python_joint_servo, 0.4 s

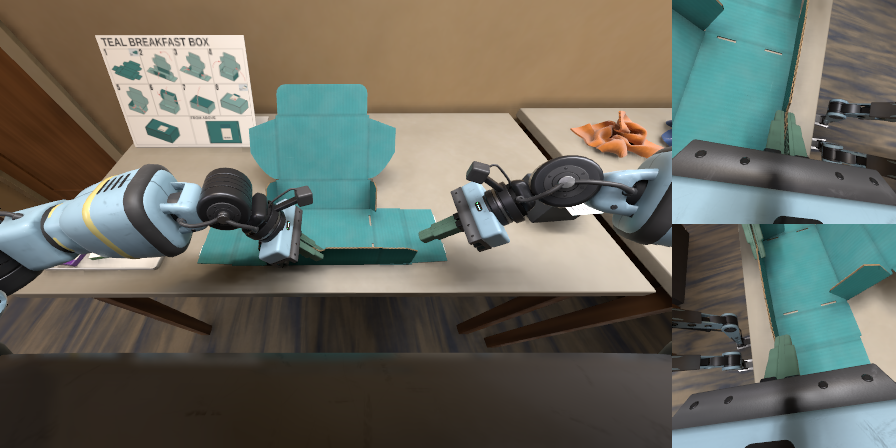R joints 132 65 -117 120 -59 42 -55, 438 -182 96, 2 67 -74, 100 -2 2, 0. L joints 99 42 -83 120 -97 58 -15, 419 41 58, 0 -58 -82, -100 -1 1, 3. Torso joints 368. Base. Head 0 55. Camera 199 0 478, 57 0 -82, 0 -100 0
right.servo_j([2.304, 1.131, -2.045, 2.087, -1.037, 0.730, -0.955])
right.gripper.move(0.000)
left.servo_j([1.727, 0.736, -1.442, 2.097, -1.700, 1.007, -0.262])
left.gripper.move(0.003)
torso.move(0.368)
base.move(0.000, 0.000, 0.000)
head.move(0.000, 0.961)

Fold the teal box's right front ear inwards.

right.servo_j([2.291, 1.050, -2.159, 2.236, -1.417, 0.657, -0.588])
left.servo_j([1.717, 0.729, -1.451, 2.084, -1.710, 1.003, -0.262])
left.gripper.move(0.000)
torso.move(0.371)
